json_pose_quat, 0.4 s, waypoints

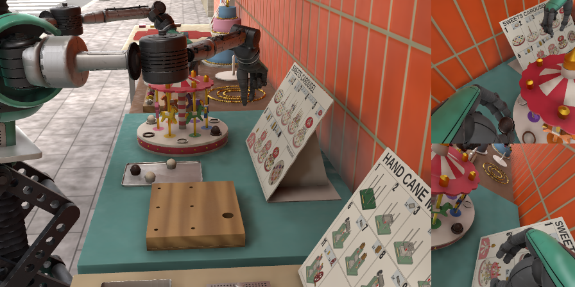R 637 -202 163, 0 0 -100, 76 64 0, 31, tips 15 24 125, 24 70 126, 6 70 126, -10 40 66, -22 39 59. L 664 200 173, -24 -25 -94, -72 69 0, 22, tips 15 -29 125, 24 -66 126, 6 -66 125, -10 -41 61, -22 -40 55. Base. Camera -222 -1306 573, 52 77 -37, 83 -56 -1
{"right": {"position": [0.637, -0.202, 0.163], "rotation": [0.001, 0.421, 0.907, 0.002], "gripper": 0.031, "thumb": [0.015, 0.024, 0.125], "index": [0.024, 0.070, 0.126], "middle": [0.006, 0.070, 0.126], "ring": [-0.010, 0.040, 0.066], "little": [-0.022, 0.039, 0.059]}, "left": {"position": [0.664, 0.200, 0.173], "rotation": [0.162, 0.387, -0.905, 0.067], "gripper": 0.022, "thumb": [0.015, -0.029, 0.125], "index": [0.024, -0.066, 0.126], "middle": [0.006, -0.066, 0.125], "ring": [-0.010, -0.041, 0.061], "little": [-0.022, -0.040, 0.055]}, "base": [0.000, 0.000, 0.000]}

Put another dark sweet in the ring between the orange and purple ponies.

{"right": {"index": [0.024, 0.071, 0.126], "middle": [0.007, 0.070, 0.126], "little": [-0.021, 0.039, 0.058]}, "left": {"position": [0.657, 0.182, 0.075], "rotation": [0.158, 0.407, -0.897, 0.071], "gripper": 0.008, "thumb": [0.015, -0.034, 0.123], "index": [0.023, -0.064, 0.125], "middle": [0.006, -0.063, 0.124], "little": [-0.021, -0.040, 0.056]}}
